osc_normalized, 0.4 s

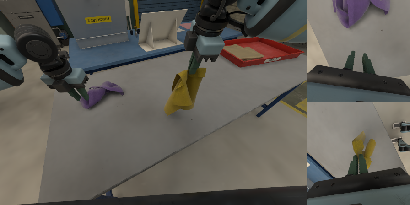R 523 -148 284, 20 -1 -98, -98 -1 -20, 5. L 526 266 170, 11 0 -99, -1 -100 0, 24. Base. Head -3 48. Camera 203 -4 482, 67 -3 -75, -5 -100 0

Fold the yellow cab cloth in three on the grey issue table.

[0.000, 0.000, 0.000, 0.000, 0.000, 0.000, 0.91, 0.000, 0.000, 0.000, 0.000, 0.000, 0.000, 0.57, -0.103, -0.258, 0.063, 0.000, 0.000]
